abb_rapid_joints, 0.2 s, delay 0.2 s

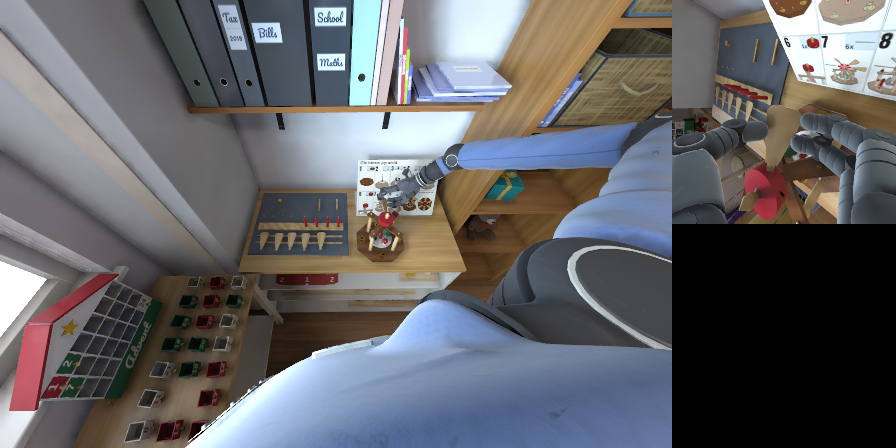R joints 77 78 -112 96 -27 19 -145, 687 -524 200, 32 54 -78, -14 -79 -60, 32, tips 0 -30 159, 15 28 160, -15 19 160. Torso joints 932. Base. Head -23 53. Camera 124 -40 979, 55 -23 -80, -39 -92 0
MoveAbsJ [77.4,77.7,-111.7,96.4,-27.0,19.2,-145.0], vmax, fine, tool0;
g_MoveTo 31.5;
Set_thumb [0.0,-30.2,159.3];
Set_index [15.2,28.3,160.0];
Set_middle [-15.2,19.4,160.3];
Set_torso [931.8];
Set_base [0.0,0.0,0.0];
Set_head [-23.1,53.1];

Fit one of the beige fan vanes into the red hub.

MoveAbsJ [77.2,78.3,-111.6,97.4,-26.4,18.3,-145.0], vmax, fine, tool0;
g_MoveTo 16.8;
Set_thumb [0.0,-24.5,156.5];
Set_index [15.2,24.1,158.1];
Set_middle [-15.2,16.5,159.2];
Set_head [-23.0,53.0];
